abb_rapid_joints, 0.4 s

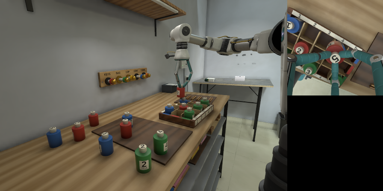R joints 97 48 -78 106 -86 102 -31, 487 -159 158, 1 0 -100, 0 -100 0, 16, tips 0 -15 199, 13 8 199, -12 7 199. Torso joints 277. Base. Camera 104 604 303, 65 -72 -23, -75 -66 -5
MoveAbsJ [96.7,48.3,-78.1,106.5,-86.4,102.0,-31.3], vmax, fine, tool0;
g_MoveTo 16.2;
Set_thumb [0.0,-15.1,198.7];
Set_index [13.1,7.6,199.3];
Set_middle [-11.6,6.5,199.2];
Set_torso [276.9];
Set_base [0.0,0.0,0.0];

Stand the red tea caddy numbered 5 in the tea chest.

MoveAbsJ [96.0,62.5,-76.4,117.2,-83.8,102.8,-34.4], vmax, fine, tool0;
g_MoveTo 1.7;
Set_thumb [0.0,-3.7,195.0];
Set_index [-4.8,-2.6,192.0];
Set_middle [5.9,-3.2,191.6];
